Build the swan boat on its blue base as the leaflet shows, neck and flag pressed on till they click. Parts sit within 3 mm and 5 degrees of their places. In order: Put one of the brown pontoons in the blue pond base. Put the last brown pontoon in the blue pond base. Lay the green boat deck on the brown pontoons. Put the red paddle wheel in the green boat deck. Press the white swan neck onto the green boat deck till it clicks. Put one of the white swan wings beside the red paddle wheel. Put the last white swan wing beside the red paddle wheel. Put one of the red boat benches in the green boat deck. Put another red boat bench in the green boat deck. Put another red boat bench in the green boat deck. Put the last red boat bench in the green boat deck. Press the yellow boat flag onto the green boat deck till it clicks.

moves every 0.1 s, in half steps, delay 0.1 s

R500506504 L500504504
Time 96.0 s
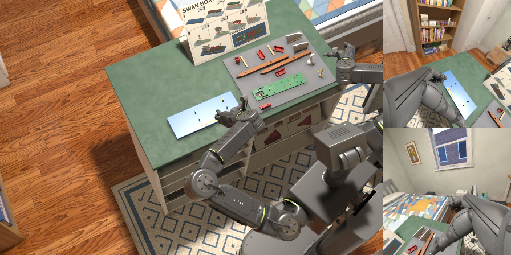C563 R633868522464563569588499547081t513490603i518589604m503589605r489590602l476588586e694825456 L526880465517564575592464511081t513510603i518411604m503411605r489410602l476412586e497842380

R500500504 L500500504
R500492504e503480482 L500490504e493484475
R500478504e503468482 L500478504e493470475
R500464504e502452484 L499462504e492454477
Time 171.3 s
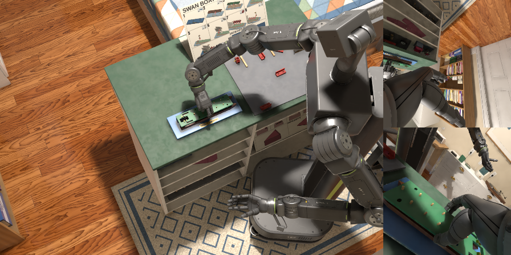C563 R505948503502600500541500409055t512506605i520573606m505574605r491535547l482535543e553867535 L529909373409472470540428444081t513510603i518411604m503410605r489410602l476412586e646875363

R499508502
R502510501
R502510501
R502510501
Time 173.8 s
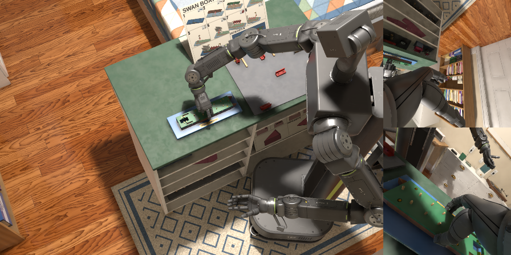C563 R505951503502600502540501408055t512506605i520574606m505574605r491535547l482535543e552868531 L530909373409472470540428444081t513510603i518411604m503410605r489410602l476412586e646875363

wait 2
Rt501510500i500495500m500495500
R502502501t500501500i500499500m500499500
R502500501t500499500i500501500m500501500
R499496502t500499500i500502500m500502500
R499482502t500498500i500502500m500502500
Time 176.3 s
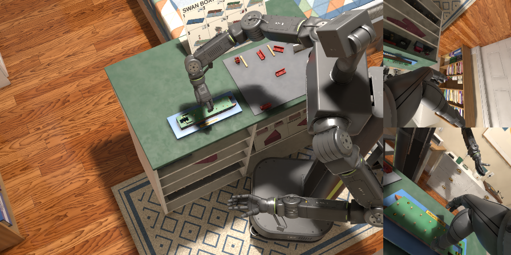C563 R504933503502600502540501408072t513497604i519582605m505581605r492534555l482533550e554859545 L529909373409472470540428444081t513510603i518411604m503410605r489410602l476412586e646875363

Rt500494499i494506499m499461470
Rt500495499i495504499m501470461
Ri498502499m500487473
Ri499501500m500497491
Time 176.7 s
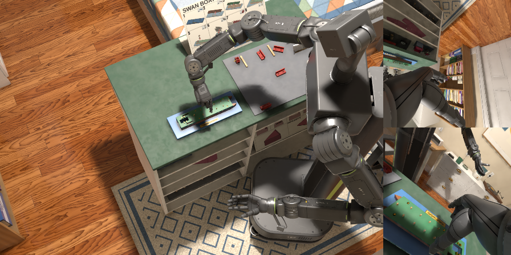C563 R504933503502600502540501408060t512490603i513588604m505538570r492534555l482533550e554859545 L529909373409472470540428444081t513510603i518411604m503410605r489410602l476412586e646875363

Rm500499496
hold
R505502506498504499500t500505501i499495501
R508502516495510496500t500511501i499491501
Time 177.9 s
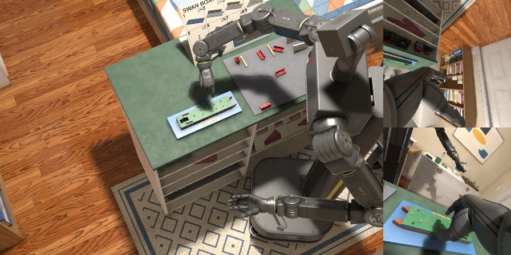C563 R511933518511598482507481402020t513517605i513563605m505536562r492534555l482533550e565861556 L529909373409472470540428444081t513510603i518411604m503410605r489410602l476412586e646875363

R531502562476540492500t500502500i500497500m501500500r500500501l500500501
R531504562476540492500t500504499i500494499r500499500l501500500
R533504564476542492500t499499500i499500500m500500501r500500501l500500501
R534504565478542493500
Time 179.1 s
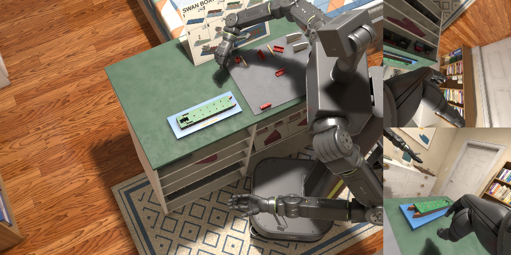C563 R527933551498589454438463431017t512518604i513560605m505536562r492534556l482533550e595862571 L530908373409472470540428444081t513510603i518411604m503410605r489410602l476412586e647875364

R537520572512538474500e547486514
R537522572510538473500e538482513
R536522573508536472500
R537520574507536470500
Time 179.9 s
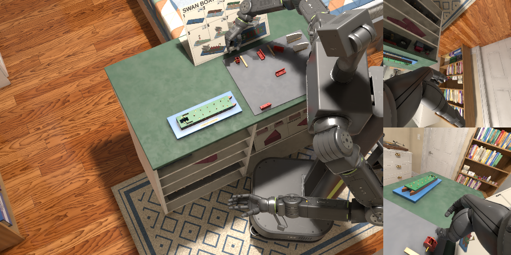C563 R539937576509591460408493462017t512518604i513560605m505536562r492534556l482533550e606857575 L530908373409472470540428444081t513510603i518411604m503410605r489410602l476412586e646875363

R518532523499514487500
hold
hold
hold
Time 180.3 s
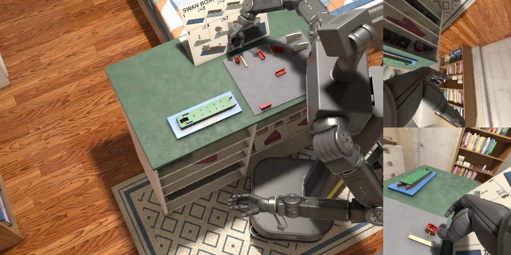C563 R542941581512590459405499470017t512518604i513560605m505536562r492534556l482533550e605858574 L530909373409472470540428444081t513510603i518411604m503410605r489410602l476412586e646875363

hold
hold
R505522494
R505538486
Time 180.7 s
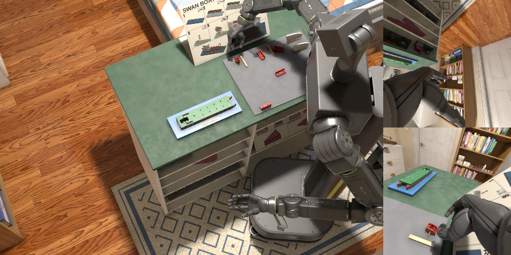C563 R542940581512590459405500470017t512518604i513560605m505536562r492534556l482533550e605858574 L530908373409472470540428444081t513510603i518411604m503410605r489410602l476412586e647875363

R506558475
R508570469
R508568472
R507548478
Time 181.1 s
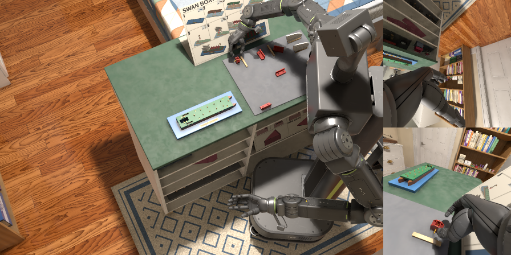C563 R543949577512590459405499470017t512518604i513560605m505536562r492534556l482533550e604863571 L530909373409472470540428444081t513510603i518411604m503410605r489410602l476412586e646875363

hold
R503524492
hold
hold
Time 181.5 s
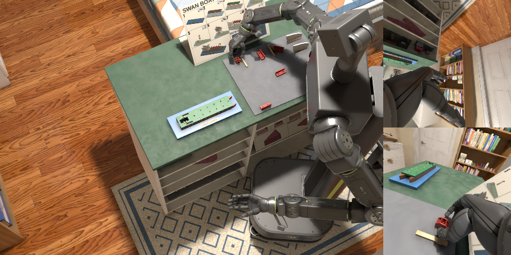C563 R544952575512590459405500470017t512518604i513560605m505536562r492534556l482533550e604866569 L530908373409472470540428444081t513510603i518411604m503410605r489410602l476412586e647875363

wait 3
R500510497
R500514497
R500516497
hold
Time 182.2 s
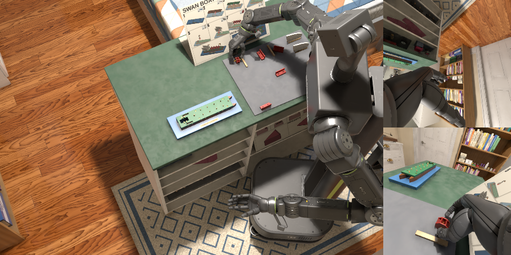C563 R544953575512590459405500470017t512518604i513560605m505536562r492534556l482533550e603867569 L530908373409472470540428444081t513510603i518411604m503410605r489410602l476412586e646875363

hold
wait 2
R501508498503498500500
R500506500503496500500
hold
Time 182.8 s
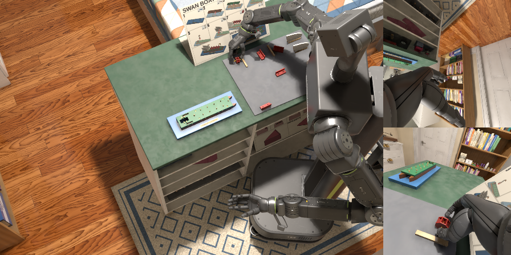C563 R544953575512590459405500470017t512518604i513560605m505536562r492534556l482533550e603867569 L530908373409472470540428444081t513510603i518411604m503410605r489410602l476412586e646875363

hold
hold
Rt500502500i500499500
Rt500504500i500496500
Rt500504500
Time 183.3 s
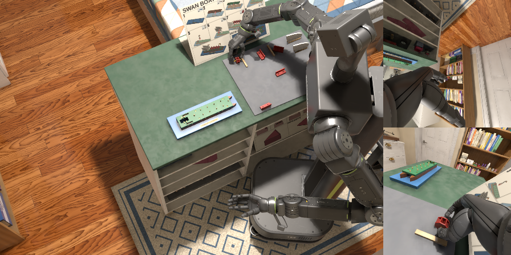C563 R544953575513591460405500468016t512519604i513559605m505536562r492534556l482533550e603867569 L530908373409472470540428444081t513510603i518411604m503410605r489410602l476412586e646875363

Rt500504500i500496500
Rt500503500i500496500
Rt500503500i500496500
Rt500503500i500496500
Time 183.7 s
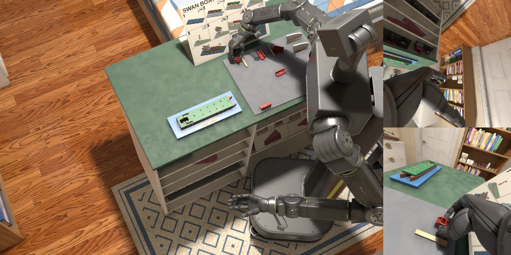C563 R544953575513591460405500468009t512524604i513554605m505536562r492534556l482533550e603867569 L530908373409472470540428444081t513510603i518411604m503410605r489410602l476412586e646875363

Rt500503500i500496500
Rt500504500i500496500
Rt500501500i500498500
Rt501505498i501494498m500500499r500500498l500500499
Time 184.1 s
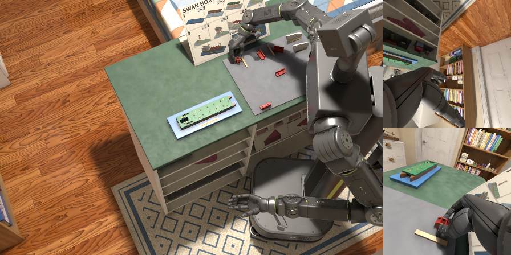C563 R544953575513591460405500468006t513526605i513552606m505536562r492534556l482533550e603867569 L530908373409472470540428444081t513510603i518411604m503410605r489410602l476412586e646875363

Rt501510497i502490496m500500497l501500498
R501506498r500500497
R499490494t501511497m500500497l501501498
R498470486499502504500m500500497r500500498l501500498
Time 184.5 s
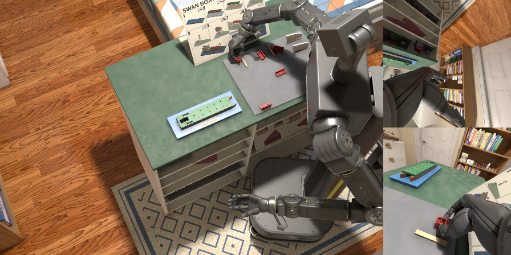C563 R544953575513591460405500468004t513526604i514550605m505537559r492534553l483533548e603867569 L530908373409472470540428444081t513510603i518411604m503410605r489410602l476412586e646875363

R493454455498506513500r500500498l500500498e563460526
R487448423495512526500t501510497i501491497m500500497r500500498l500500498e585468520
R481452394494514535500e596492501
R477460379492516541500m500500498r500500498l500500498e597520479
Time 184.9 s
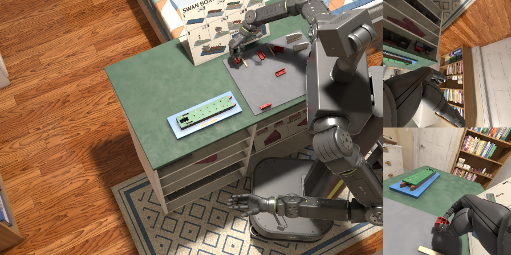C563 R542945568504591459404492472004t513527604i513551605m505537556r492534551l482533546e611861573 L530908373409472470540428444081t513510603i518411604m503410605r489410602l476412586e646875363

R477466376492518541500m500500498r500500498e594546457
R475466375491518543500
R475472378493518540500
R475476375496514536500m500501499r500501499l500501499
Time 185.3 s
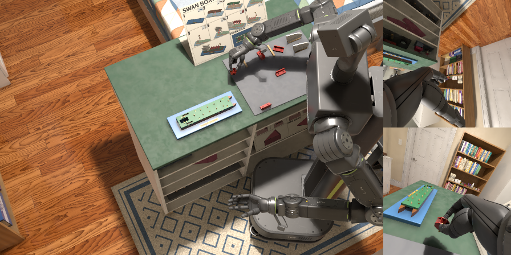C563 R537937547480588456407469482004t513527604i513551605m505537554r492534549l482533544e626865568 L530908373409472470540428444081t513510603i518411604m503410605r489410602l476412586e647875363

R472480373499512529500
R470484372499508522500
R469488370501506516500
R469490370502504511500r500501499l500501499
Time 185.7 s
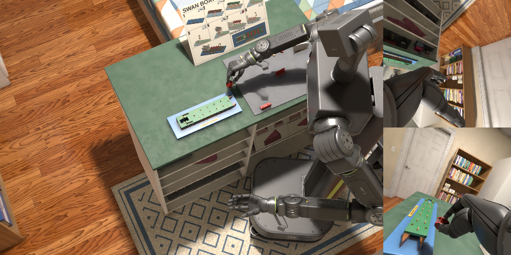C563 R532933527464583458412455488005t513527604i513551605m505538553r492535548l482534543e633874560 L530908373409472470540428444081t513510603i518411604m503410605r489410602l476412586e646875363

R470490369503502510500
R471490374504502508500e433512510
R475494395505500506500e439512505
R482498423e453512500
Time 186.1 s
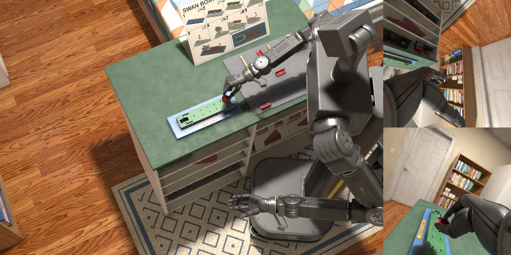C563 R527929506458581460414450489005t513527604i513551605m505538553r492536547l482535543e626877560 L530908373409472470540428444081t513510603i518411604m503410605r489410602l476412586e647875363

R491504454502500501500e472508497
Re486504499
hold
hold
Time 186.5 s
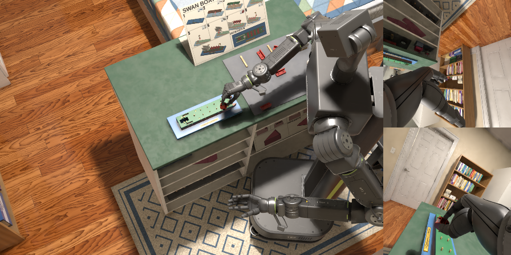C563 R525928498457582461414450488005t513527604i513551605m505538553r492536547l482535543e620878559 L530908373409472470540428444081t513510603i518411604m503410605r489410602l476412586e647875363

hold
hold
hold
R500512500
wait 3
R500510500
B501502494
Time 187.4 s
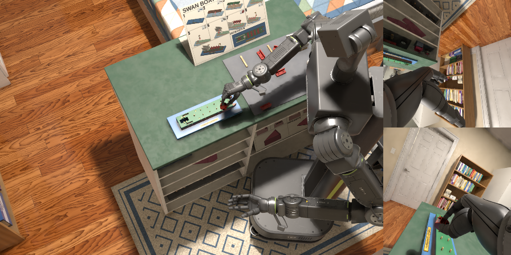C563 R525928498457581461414450488005t513527604i513551605m505538553r492536547l482535543e619879559 L530908373409472470540428444081t513510603i518411604m503410605r489410602l476412586e647875363

B503506484
B506510472
B509514462
B512517451
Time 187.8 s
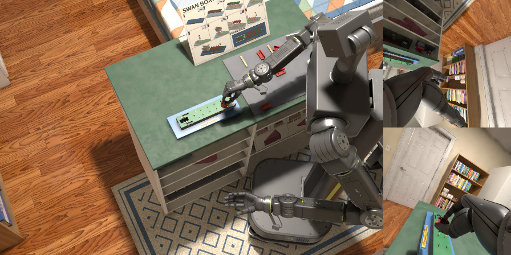C563 R526928501455581463414449493005t513527604i513551605m505538553r492536547l482535543e622879558 L524908376407472475537428442081t513510603i518411604m503410605r489410602l476412586e642875361

B514520441
B515523433
B517526427
B518527422
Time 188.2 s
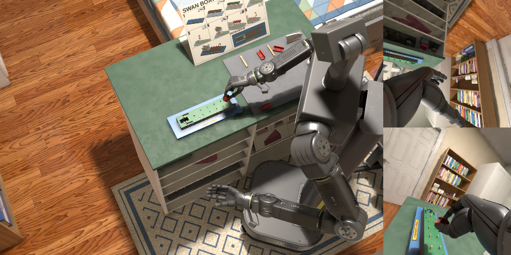C563 R529928509450581471414450508005t513527604i513551605m505538553r492536547l482535543e633878549 L505908386404472492527428436081t513510603i518411604m503410605r489410602l476412586e621875351

B520528419
B520528417
B520529417
B519528420
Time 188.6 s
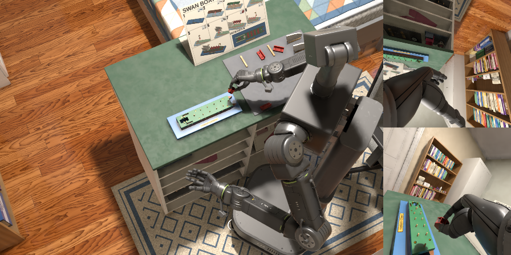C563 R536928519444581484418450528005t513527604i513551605m505538553r492536547l482535543e646878534 L484908404405472514511428431081t513510603i518411604m503410605r489410602l476412586e588875344

B518527424
B517524429
B515522435
B513520443
